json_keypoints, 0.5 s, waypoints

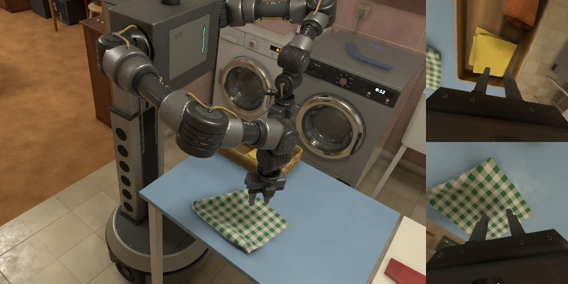R 536 -151 84, -7 8 -99, 69 73 1, 40. L 442 149 144, 0 0 -100, 10 100 0, 31. Base. Camera 769 -894 903, -39 68 -62, 83 55 9
{"right": {"points": [544.9, -160.8, 203.3, 515.5, -172.9, 83.8, 556.8, -129.0, 84.3]}, "left": {"points": [442.4, 148.1, 264.3, 444.5, 174.3, 144.4, 439.4, 123.2, 144.2]}, "base": [0.0, 0.0, 0.000]}

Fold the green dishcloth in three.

{"right": {"points": [635.0, -113.2, 167.3, 615.4, -138.3, 47.8, 633.5, -80.8, 47.9]}, "left": {"points": [442.6, 148.6, 264.1, 444.6, 174.6, 144.2, 439.5, 123.5, 144.0]}}
